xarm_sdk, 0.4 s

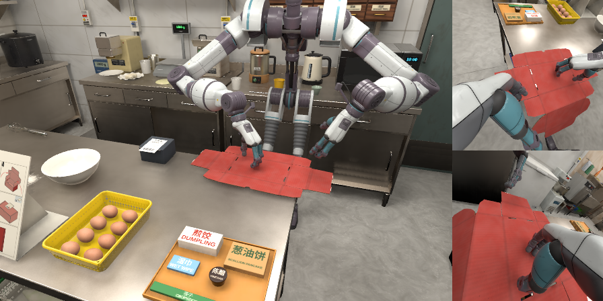R 599 -65 827, -6 -7 -100, 64 77 -9, 65, tips 21 16 153, 29 101 155, 5 101 155. L 525 208 923, -53 -48 -70, -83 14 54, 112, tips 21 8 154, 30 -124 155, 5 -124 155. Base. Camera 1638 207 1464, -82 -30 -49, -33 94 -2
right.set_servo_cartesian([598.6, -64.6, 827.3, -174.6, -0.1, 140.3])
right.set_gripper_position(461)
right.move_thumb(21.3, 15.8, 153.0)
right.move_index(29.5, 100.8, 155.0)
right.move_middle(5.5, 100.8, 154.9)
left.set_servo_cartesian([525.3, 207.6, 923.1, 142.6, -28.3, -79.6])
left.set_gripper_position(799)
left.move_thumb(21.0, 8.0, 153.5)
left.move_index(29.9, -124.2, 154.8)
left.move_middle(5.3, -124.3, 154.9)
base.move(0.0, 0.0, 0.0)

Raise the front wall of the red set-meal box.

right.set_servo_cartesian([598.3, -65.4, 815.2, -172.7, 0.0, 140.3])
right.set_gripper_position(506)
right.move_thumb(21.5, 15.7, 153.1)
right.move_index(30.0, 113.9, 155.1)
right.move_middle(6.1, 100.0, 155.0)
left.set_servo_cartesian([615.1, 167.5, 931.9, 145.2, -17.5, -91.1])
left.set_gripper_position(800)
left.move_thumb(21.0, 8.1, 153.8)
left.move_index(29.8, -123.9, 154.8)
left.move_middle(5.3, -124.5, 154.9)
base.move(-0.1, 0.0, 0.0)
